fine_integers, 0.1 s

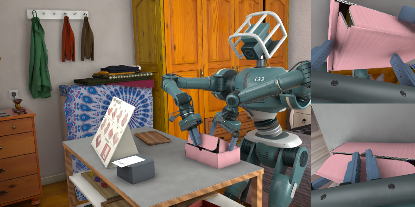R 462 -17 94, 3 47 -88, 2 -88 -47, 12. L 385 54 101, 2 -37 -93, -1 -93 37, 109. Base. Camera 1399 977 503, -58 -80 -16, -81 59 -5
46162,-1723,9379,-26503,-109,-482,1150,38494,5392,10060,27657,-92,234,10931,0,0,0

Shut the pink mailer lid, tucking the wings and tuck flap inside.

46330,-1916,9076,-26489,134,977,1153,38602,5276,8806,28886,49,80,10997,-3,11,3
